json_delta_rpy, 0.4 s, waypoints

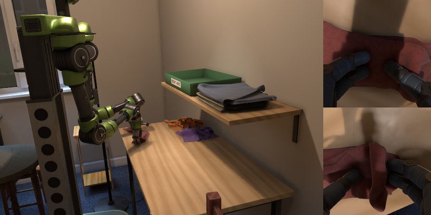R 340 180 19, 0 1 -100, -34 -94 -1, 36, tips 0 -31 145, 12 23 147, -12 23 147. L 321 398 22, 0 0 -100, -56 83 0, 20, tips 0 19 146, 12 -18 147, -12 -18 147. Base. Camera 322 -1433 670, 11 96 -27, 99 -13 -6

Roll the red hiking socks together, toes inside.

{"right": {"position": {"x": 0.3, "y": 2.0, "z": -4.0}, "rotation": {"roll": -0.7, "pitch": 0.0, "yaw": 0.3}, "grip": 0.17, "thumb": {"thumb_x": 0.0, "thumb_y": 6.8, "thumb_z": 0.0}, "index": {"index_x": 0.0, "index_y": -9.4, "index_z": 0.0}, "middle": {"middle_x": 0.0, "middle_y": -7.7, "middle_z": 0.0}}, "left": {"position": {"x": -0.7, "y": 0.6, "z": 0.4}, "rotation": {"roll": -0.3, "pitch": -0.4, "yaw": 0.0}, "grip": 0.15, "thumb": {"thumb_x": 0.0, "thumb_y": 0.0, "thumb_z": 0.3}, "index": {"index_x": 0.0, "index_y": 0.5, "index_z": 0.2}, "middle": {"middle_x": 0.0, "middle_y": 0.0, "middle_z": 0.7}}, "base": {"forward": 0.1, "left": -0.6, "turn_left": 0.0}}
